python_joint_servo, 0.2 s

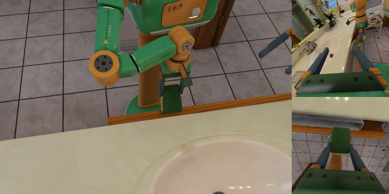R joints 71 26 -84 130 -107 100 109, 257 -62 864, 4 -2 -100, -14 -99 1, 55. L joints -11 69 22 100 -40 77 -88, 339 197 1028, 27 -92 -29, -94 -19 -27, 80. Torso joints 774. Camera 652 -283 1551, -49 17 -85, 29 96 2
right.servo_j([1.247, 0.461, -1.471, 2.271, -1.861, 1.745, 1.907])
right.gripper.move(0.055)
left.servo_j([-0.186, 1.196, 0.379, 1.740, -0.707, 1.349, -1.543])
left.gripper.move(0.080)
torso.move(0.774)

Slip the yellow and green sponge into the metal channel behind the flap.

right.servo_j([1.224, 0.458, -1.497, 2.248, -1.902, 1.724, 1.889])
right.gripper.move(0.054)
